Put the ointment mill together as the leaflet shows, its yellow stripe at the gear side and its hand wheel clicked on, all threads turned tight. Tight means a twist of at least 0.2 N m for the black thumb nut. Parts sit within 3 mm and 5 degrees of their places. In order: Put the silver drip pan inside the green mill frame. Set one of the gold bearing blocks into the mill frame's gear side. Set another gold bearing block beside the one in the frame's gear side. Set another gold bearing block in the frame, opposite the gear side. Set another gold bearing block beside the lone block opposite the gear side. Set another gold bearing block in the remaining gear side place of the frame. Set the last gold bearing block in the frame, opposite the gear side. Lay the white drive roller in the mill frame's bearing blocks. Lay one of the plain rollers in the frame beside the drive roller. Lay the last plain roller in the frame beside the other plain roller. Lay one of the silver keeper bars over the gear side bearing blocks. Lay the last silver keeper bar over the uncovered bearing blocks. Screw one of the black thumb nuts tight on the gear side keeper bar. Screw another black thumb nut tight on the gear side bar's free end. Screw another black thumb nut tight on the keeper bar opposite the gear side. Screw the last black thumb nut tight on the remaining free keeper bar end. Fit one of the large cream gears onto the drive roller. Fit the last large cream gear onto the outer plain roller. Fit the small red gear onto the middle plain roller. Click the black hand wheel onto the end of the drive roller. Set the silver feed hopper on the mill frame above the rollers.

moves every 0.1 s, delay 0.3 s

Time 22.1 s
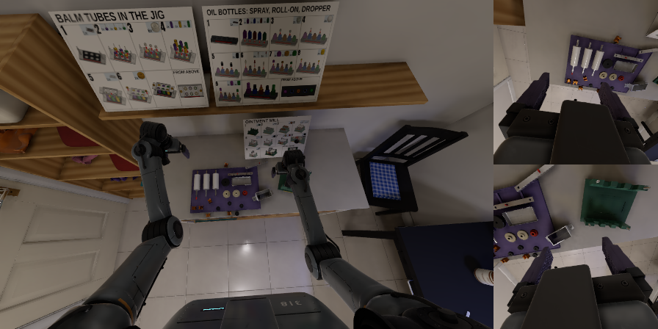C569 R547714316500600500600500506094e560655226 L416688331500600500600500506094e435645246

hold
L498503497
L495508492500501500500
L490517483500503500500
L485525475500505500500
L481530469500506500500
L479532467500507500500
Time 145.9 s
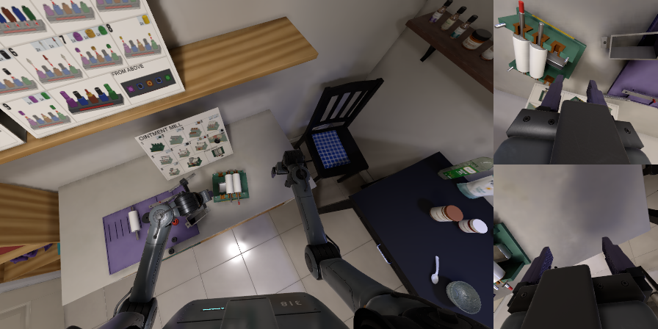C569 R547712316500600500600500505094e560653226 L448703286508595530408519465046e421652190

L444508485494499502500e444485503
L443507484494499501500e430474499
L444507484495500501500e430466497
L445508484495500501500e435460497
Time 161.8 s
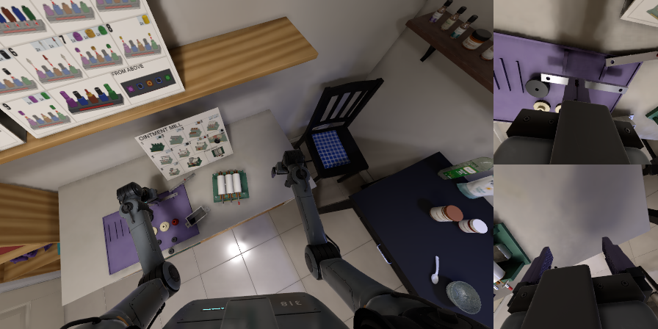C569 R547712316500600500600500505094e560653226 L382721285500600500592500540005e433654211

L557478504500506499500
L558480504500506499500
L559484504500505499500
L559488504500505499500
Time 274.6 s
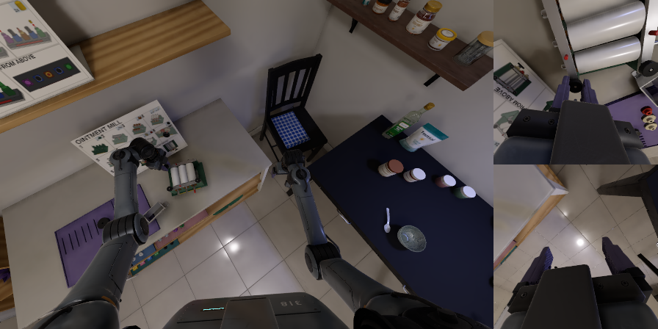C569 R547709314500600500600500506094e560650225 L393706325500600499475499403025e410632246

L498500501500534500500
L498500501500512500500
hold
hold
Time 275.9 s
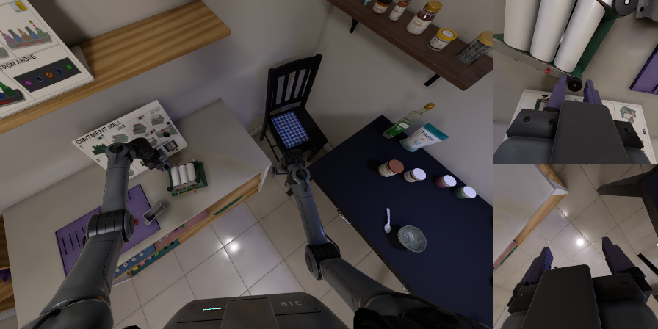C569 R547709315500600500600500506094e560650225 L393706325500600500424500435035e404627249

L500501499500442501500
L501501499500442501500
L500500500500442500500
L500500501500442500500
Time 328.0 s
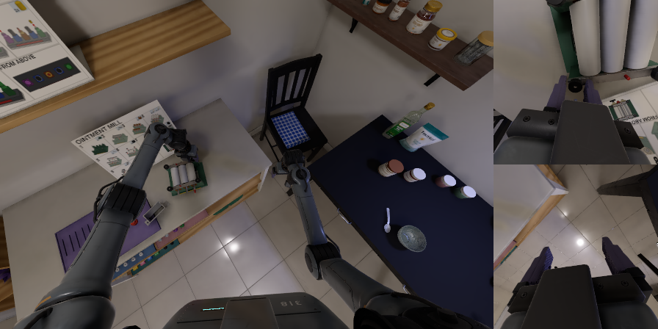C569 R547709315500600500600500506094e560650225 L427706336500600500400500505035e414616265

L500500500500475500500e504507496
L500500500500450500500
L501501500500442500500
L500500501500442500500
L500499500500442500500
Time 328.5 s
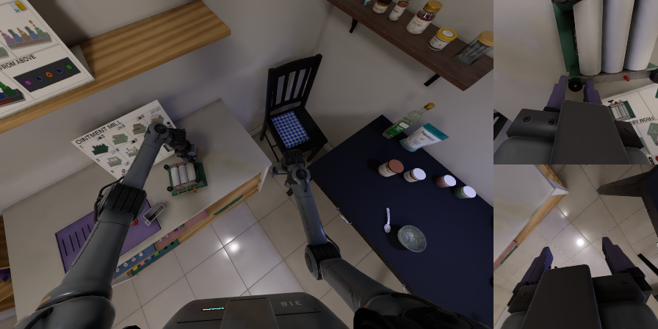C569 R547709315500600500600500506094e560650225 L427706336500600500400500491035e414617264

L500500500500442500500
L500501500500441500500e510516489
L500500500500441500500
L500500500500442500500
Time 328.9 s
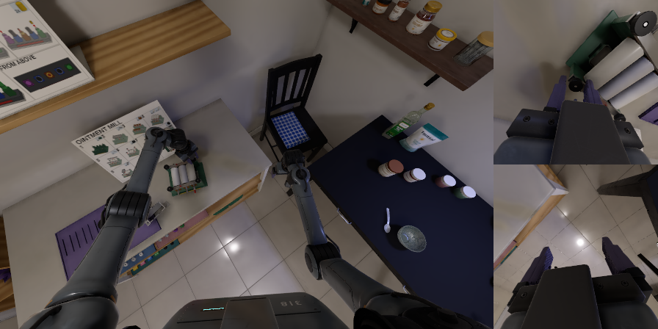C569 R547709315500600500600500506094e560650225 L427706336500600500444500417035e417622261

L500500500500442501500
L500500500500442500500
L500500500500442500500
L500500500500442500500
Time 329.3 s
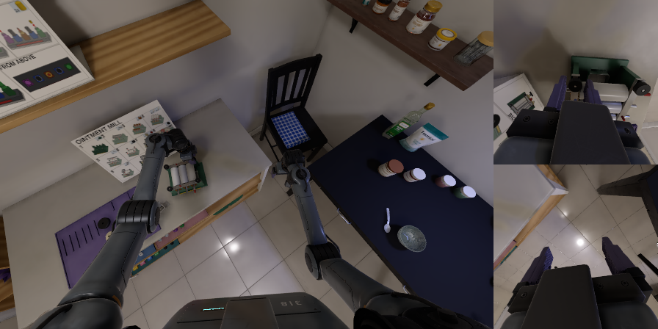C569 R547709315500600500600500506094e560650225 L427706336501600500530500405035e421629256

L500500500500442500500
L500501500500442500500
L500500501500442501500
L500500501500442501500
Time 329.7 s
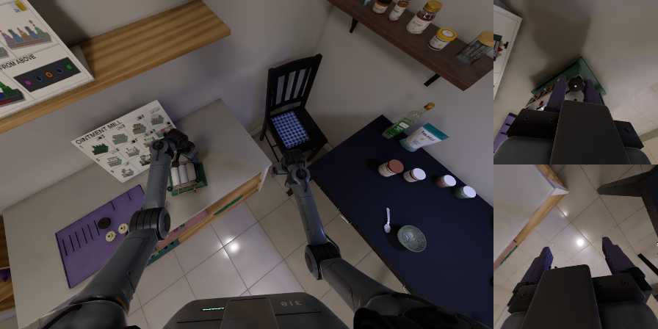C569 R547709315500600500600500506094e560650225 L427706336500600500593500463035e427635250

L501500500500442500500
L500500500500442500500
L500500500500442501500
L500500500500442501500
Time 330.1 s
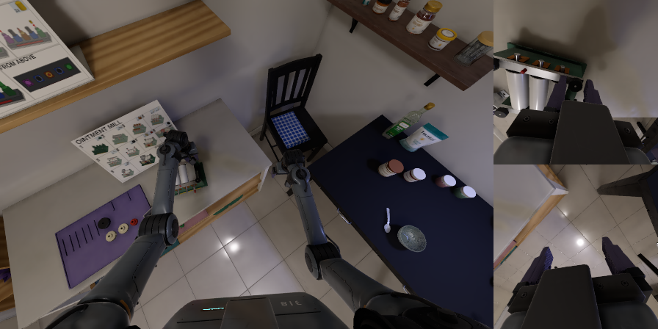C569 R547709315500600500600500506094e560650225 L427706336500600500587500549035e433638247

L500500500500442500500
L500500500500442500500
L499500500500446501492
L500500501500467501500
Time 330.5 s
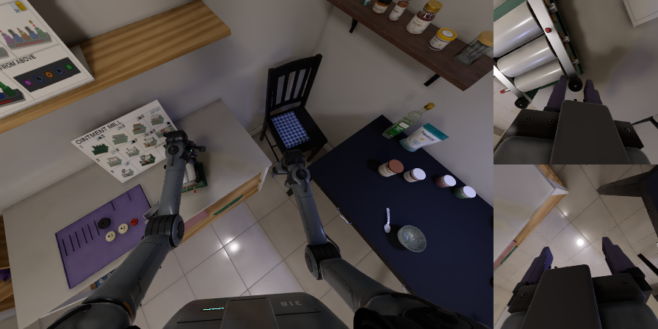C569 R547709315500600500600500506094e560650225 L427706336500600500517500599035e437638247

L500500500500489500500
hold
L499500500500500500492
hold
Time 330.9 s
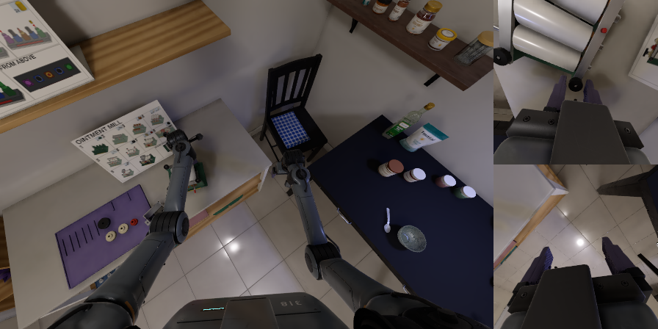C569 R547709315500600500600500506094e560650225 L428706336500600500447500585035e441636249

L500500500500504500500
L500500500500525500500
L500500500500547500492
L500500500500557500500
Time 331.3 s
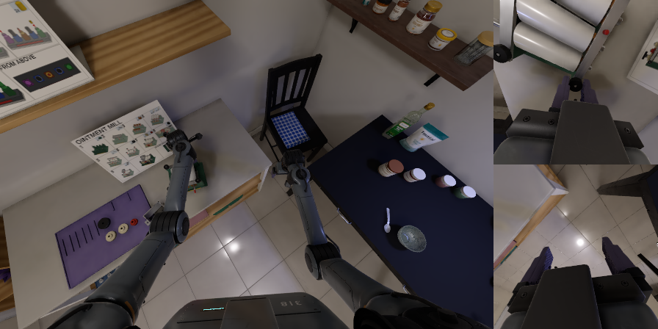C569 R547709315500600500600500506094e560650225 L427706336500600500445500584025e441636250

L500500500500559501500
L500500500500559501500
L500500500500560500500
L500500500500560500500
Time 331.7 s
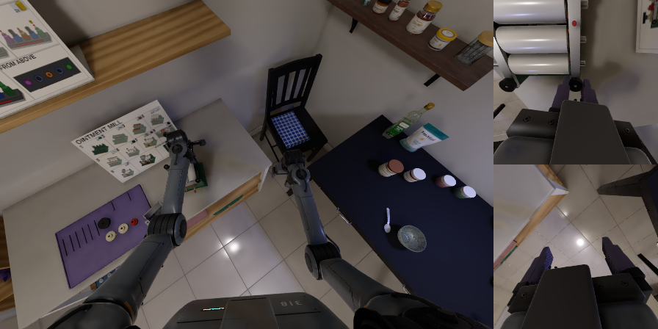C569 R547709315500600500600500506094e560650225 L427706336500600500500500600025e438638247

L500500500500559500500
L500500500500559500500
L500500500500559500500e486493509
L500500501500559500500
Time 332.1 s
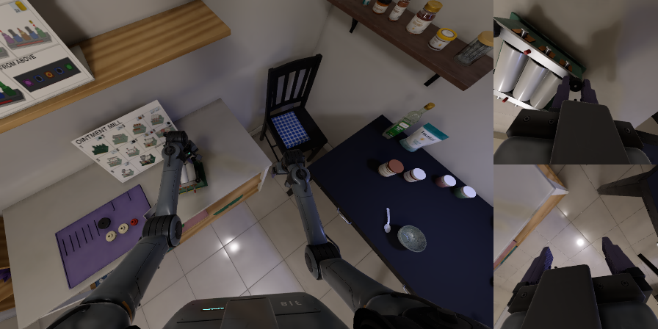C569 R547709315500600500600500506094e560650225 L427706336500600500578500562025e434638246

L500500501500560500500
L501500501500559500500
L501500501500559500500
L501500500500559500500
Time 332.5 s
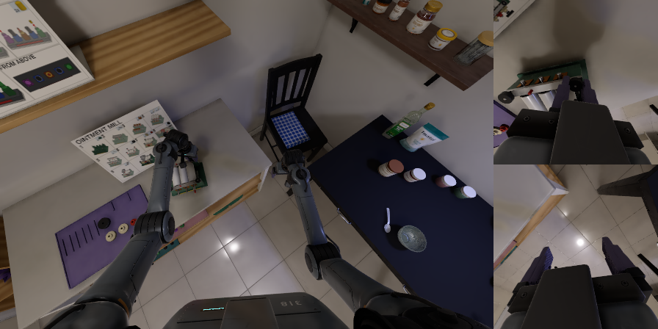C569 R547709315500600500600500506094e560650225 L427706336500600500598500479025e429636249

L501500500500559500500
L501500500500559500500
L501500500500559500500
L501500500500559500500
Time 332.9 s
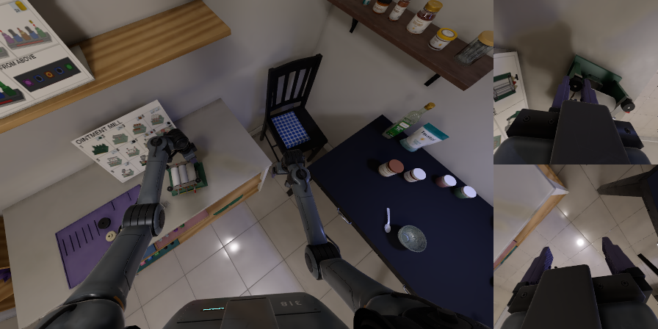C569 R547709315500600500600500506094e560650225 L427706336500600500545500411025e422630255

L501500500500559500500
L501500500500559500500
L500500500500560500500
L500500501500560500500
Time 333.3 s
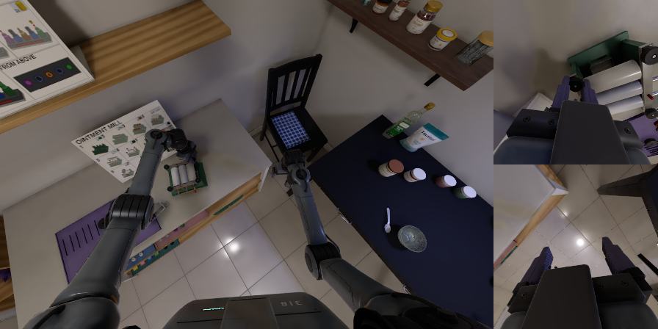C569 R547709315500600500600500506094e560650225 L427706336500600500459500409025e417623261

L500500500500556500500
L500500500500536500500
L500500500500513500500
hold
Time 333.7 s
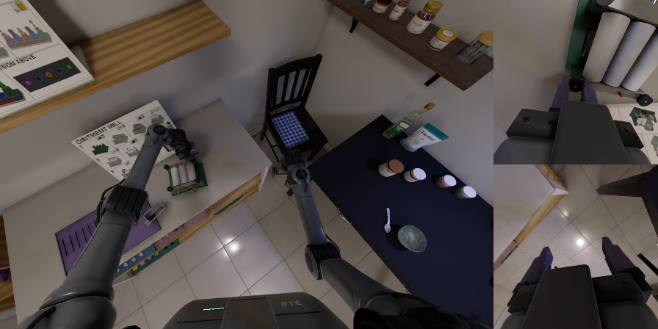C569 R547709315500600500600500506094e560650225 L427706336500600500404500474026e415617264

hold
L500500499500510500500
L500500499500517500500
L500500500500513500500
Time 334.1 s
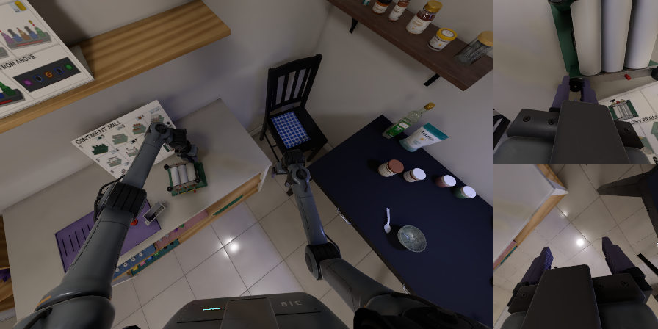C569 R547709315500600500600500506094e560650225 L427706336500600500400500504024e414616265

L500500500500506500500
hold
hold
L500500500500502500513
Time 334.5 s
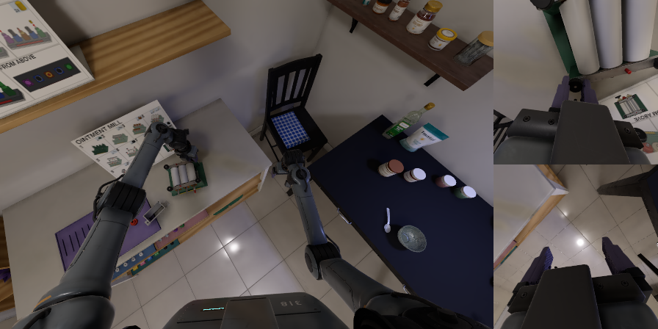C569 R547709315500600500600500506094e560650225 L427706336500600500402500519025e414615266

hold
hold
hold
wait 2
L500499500500487500500e502504497
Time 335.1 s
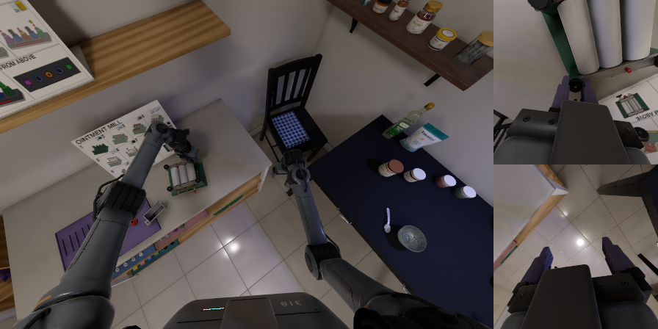C569 R547709315500600500600500506094e560650225 L427706336500600500402500520025e414615266

L500499500500463500500
L501501500500447500500
L501501500500442500500
L500500500500441500500
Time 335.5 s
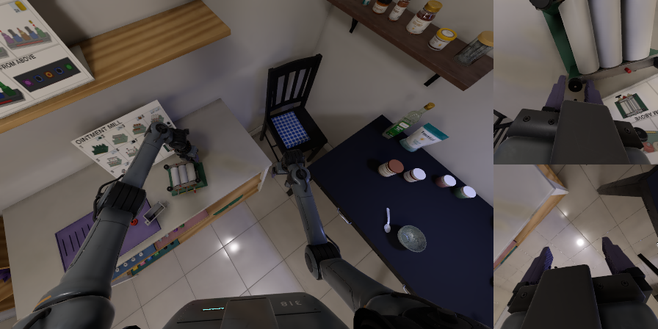C569 R547709315500600500600500506094e560650225 L427706336500600500401500513038e414616265

L499500500500442500500e506514491
L500500500500442500500
L501501499500442500500
L500500500500442500500
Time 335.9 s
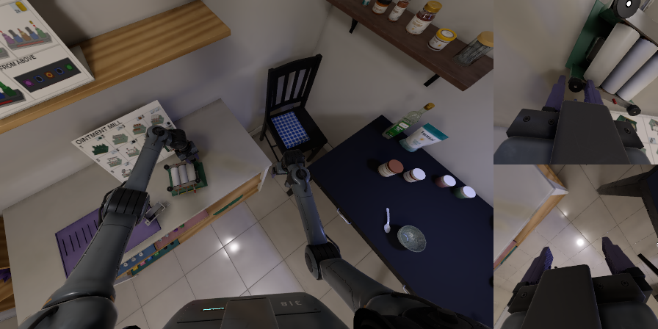C569 R547709315500600500600500506094e560650225 L427706336500600500425500434038e416620263

L500500500500441500500
L500500500500441500500
L500501500500442500500
L500500500500455500500
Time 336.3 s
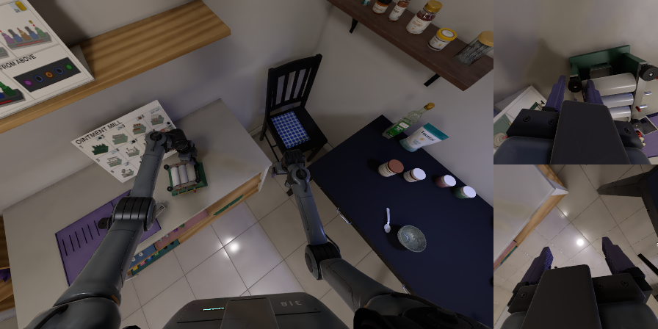C569 R547709315500600500600500506094e560650225 L427706336501600500503500400038e419626258

L500500500500479501500
L500500501500495501500
L499500501500500500500
hold
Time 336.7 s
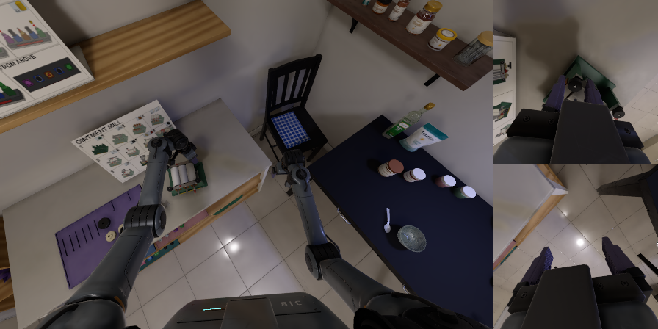C569 R547709315500600500600500506094e560650225 L427706336501600500575500434038e424632253

hold
L501495500
L501488500
L500480500
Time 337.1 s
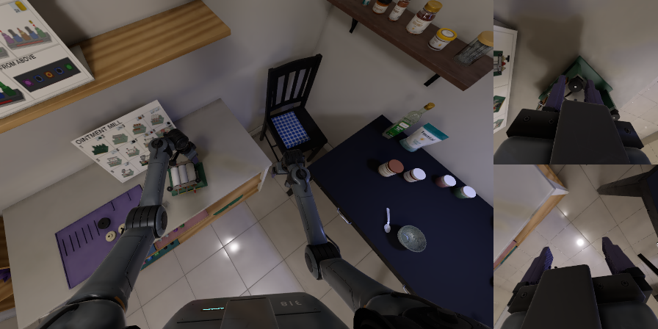C569 R547709315500600500600500506094e560650225 L427706336500600500578500437038e425632253

L500474500
L500478500
L500486500
L500493500
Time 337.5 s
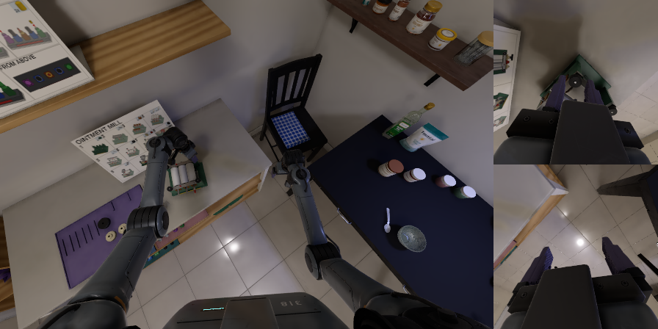C569 R547709315500600500600500506094e560650225 L427701336500600500578500437038e426633253

hold
hold
hold
hold
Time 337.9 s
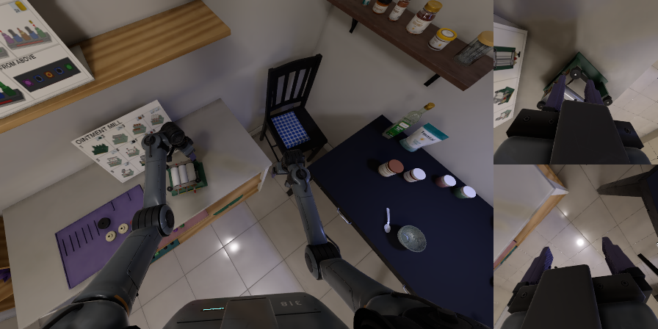C569 R547709315500600500600500506094e560650225 L427694336500600500578500437038e429633253

R500499500 L500499500
R500495500e500495500 L500495500e502497498
R500489500e500488500 L500489500e502490498
R500485500e500484500 L501485500e500485499
R500488500e500487500 L500488500e500487500
R500495500
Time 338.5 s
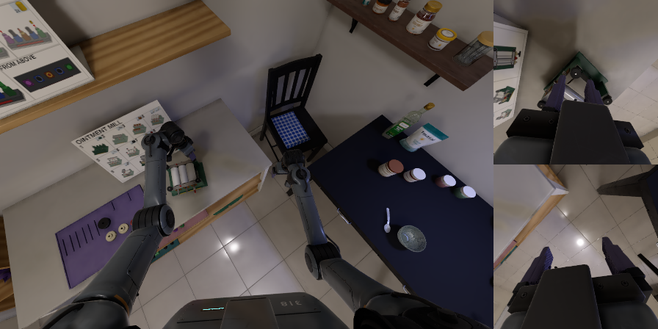C569 R547708314500600500600500506094e560649225 L427693336500600500578500437038e430633253

L500500499
hold
hold
hold
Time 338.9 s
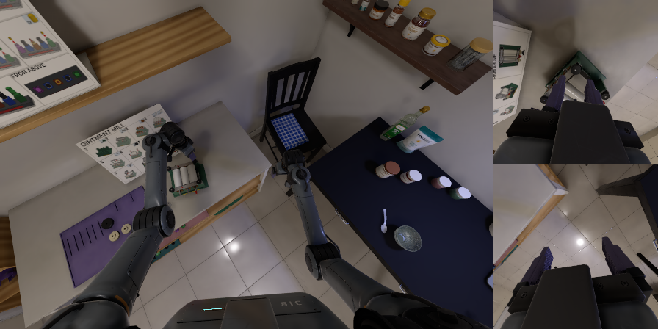C569 R544709315500600500600500506094e557650225 L424694337500600500578500437038e426633253

B501501501
B504502509
B509503522
B515505536
B521508549
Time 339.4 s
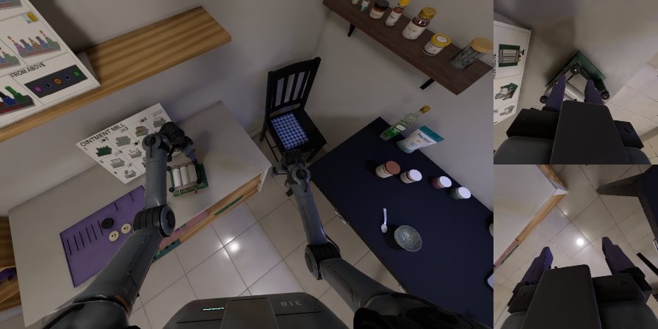C569 R543709315500600500600500506094e557650226 L424694336500600500578500437038e426634253

B525511559
B527512566
B529512570
B530512572
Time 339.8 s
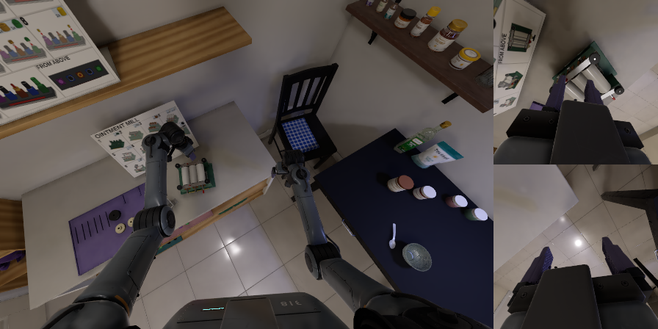C568 R545705320500600500600500509094e561646231 L426691337500600500579500439038e430630254

B529511569
B527510564
B523508556
B519506545
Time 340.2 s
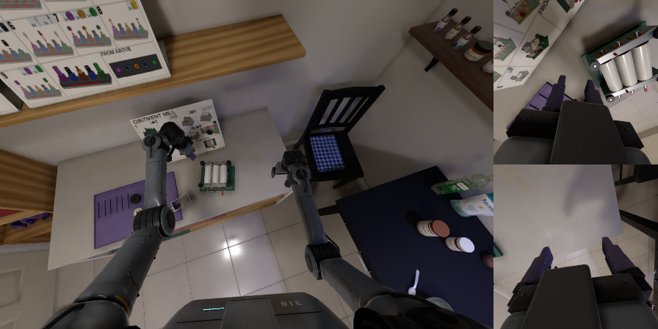C569 R543712319500600500600500509094e559652230 L423697337500600500579500439038e428636254

B513504532
B507503518
hold
hold
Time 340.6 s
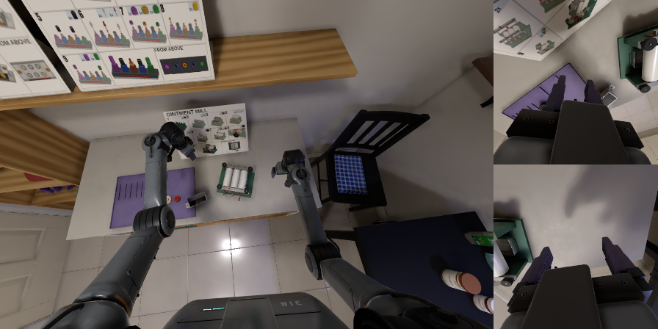C569 R543710315500600500600500507094e558651225 L423695334500600500579500438038e427634251

hold
hold
hold
hold
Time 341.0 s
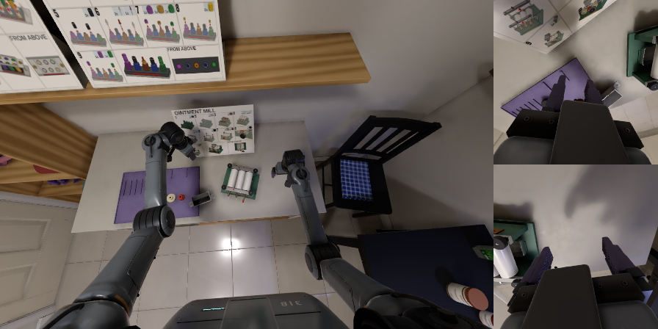C568 R542709321500600500600500505094e555649231 L423694343500600500577500436038e425633260

hold
L496503494502499498496
L491506486504498496500
L483513474508497494500
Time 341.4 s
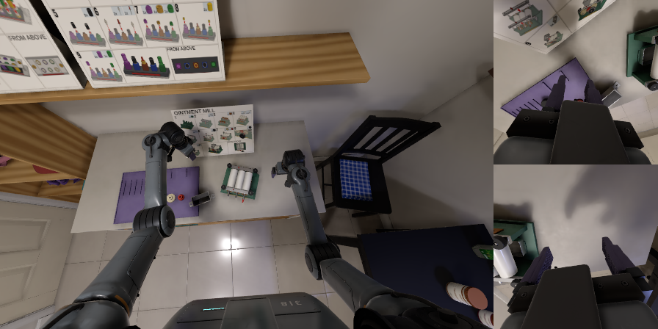C568 R542709321500600500600500505094e555650231 L423694343500600500577500437038e425633260

L476517465512495492500
L471519458513494490500
L470519457514494490500
L469519458515494491500
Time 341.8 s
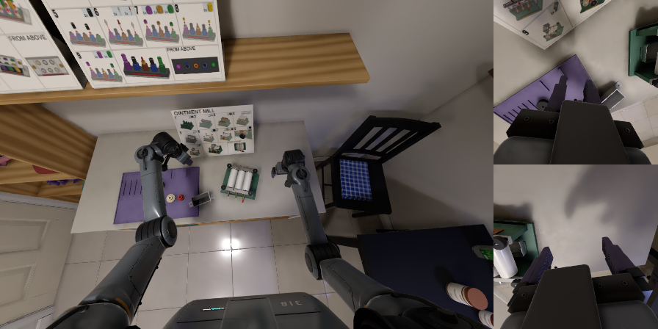C568 R542709321500600500600500505094e555650231 L418698335507599510580500439034e425639251

L469519457515494491500
L469519457515494491500
L470518459515494491500
L472517462514495492500
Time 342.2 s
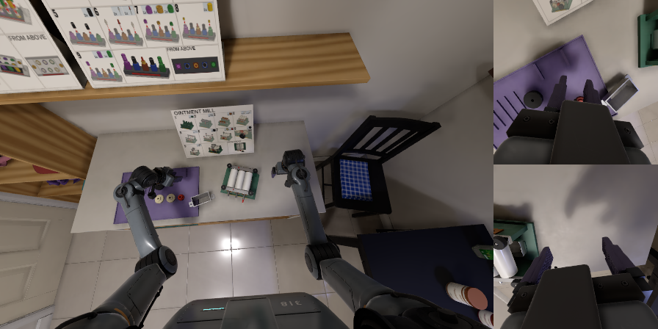C568 R542709321500600500600500505094e555650231 L404706316520593532585500447034e425648228

L476515468513496494500e499500475
L484514480508497496500
L494514491504498498500
L498508498
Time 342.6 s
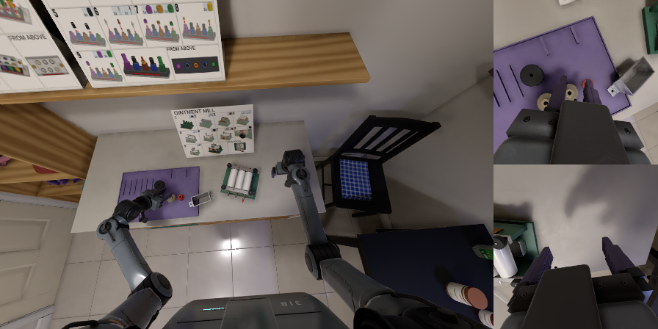C568 R542709321500600500600500505094e555649231 L391714299527581553589500454034e422650209

hold
hold
hold
hold
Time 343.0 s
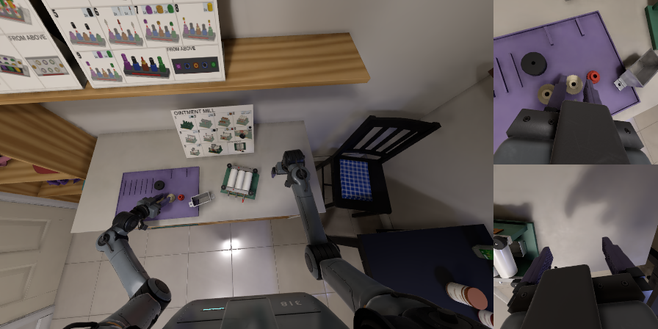C568 R542709321500600500600500505094e555650231 L388718295528576558590500456034e422650205

hold
L501500500
hold
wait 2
L502507504
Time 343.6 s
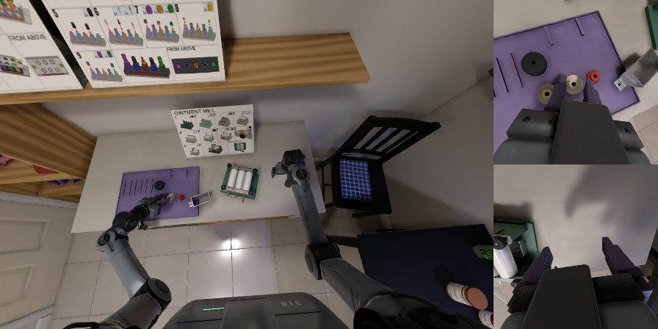C568 R542709321500600500600500505094e555649231 L388718295528576558590500456034e422650205

L504515508
L505518509
L504518507
L501516504
L500513502
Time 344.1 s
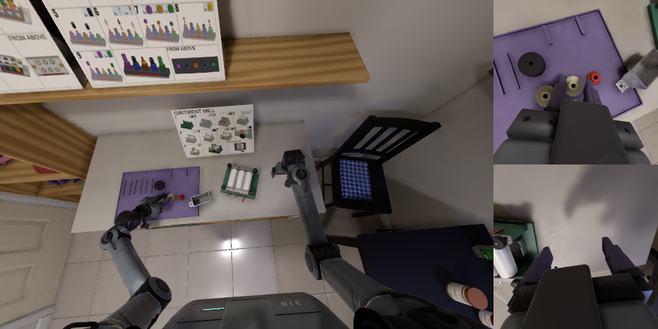C568 R542709321500600500600500505094e555649231 L389721296528576558590500456034e422650206

L500507500
hold
hold
L500500500500500500466
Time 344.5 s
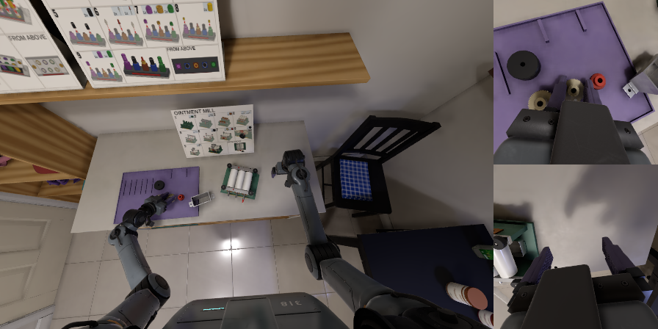C568 R542709321500600500600500505094e555650231 L390728299528576558590500456034e421650208

hold
hold
hold
hold
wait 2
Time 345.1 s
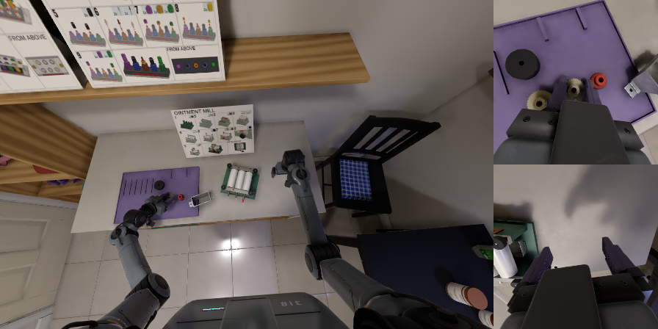C568 R542709321500600500600500505094e555649231 L390729298528576558590500456027e421650208

hold
L500492500
L501481500
L504468499499503502500e509501496
L509460498498506504500e509501496
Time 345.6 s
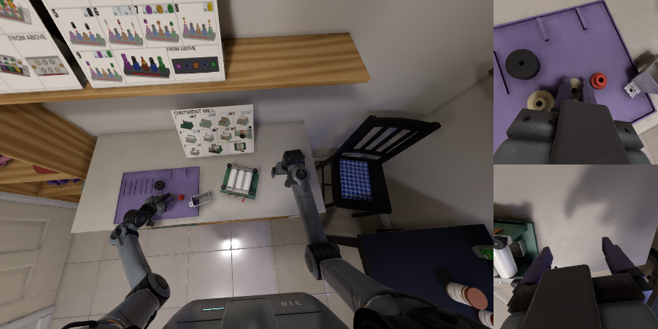C568 R542709321500600500600500505094e555649231 L390728298528576558590500456021e421650208

L518467496497512507500e507501493
L528480493496519512500e506501490
L538488490497525517500e510500485
L545491489498529520500e512499480
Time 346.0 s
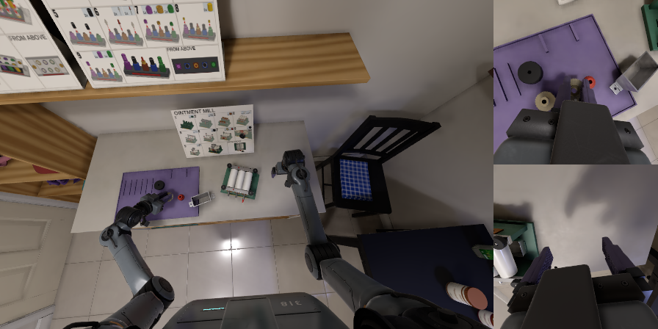C568 R542709321500600500600500505094e555649231 L393714298528579555587503451021e424651206

L547491489500531521500e512498475
L546490491502531522500
L545490492505531522500
L546490492508531521500
